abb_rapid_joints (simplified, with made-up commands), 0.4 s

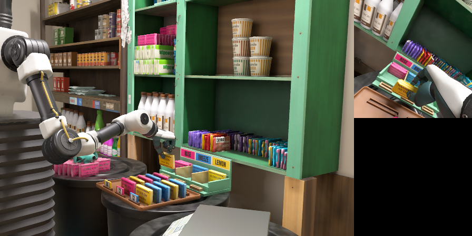R joints 3 28 109 13 -50 27, 521 -362 769, 33 6 -94, 93 -21 31, 5, tips 15 32 124, 16 60 125, 7 44 64, -10 41 57, -22 41 51. Torso joints 263. Base. Camera -635 -1417 1087, 75 65 -11, 66 -75 2
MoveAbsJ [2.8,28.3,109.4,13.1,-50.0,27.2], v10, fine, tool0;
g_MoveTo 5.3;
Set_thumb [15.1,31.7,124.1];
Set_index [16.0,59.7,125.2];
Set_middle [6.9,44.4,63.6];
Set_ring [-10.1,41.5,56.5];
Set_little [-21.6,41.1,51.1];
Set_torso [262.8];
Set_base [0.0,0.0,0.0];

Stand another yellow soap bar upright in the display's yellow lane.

MoveAbsJ [10.0,38.2,91.7,27.7,-36.0,20.0], v300, fine, tool0;
g_MoveTo 0.0;
Set_thumb [16.0,45.9,119.3];
Set_index [18.2,46.0,120.5];
Set_middle [6.9,45.4,62.6];
Set_ring [-10.1,43.5,55.5];
Set_little [-21.6,42.1,51.1];
Set_base [0.1,0.1,0.0];
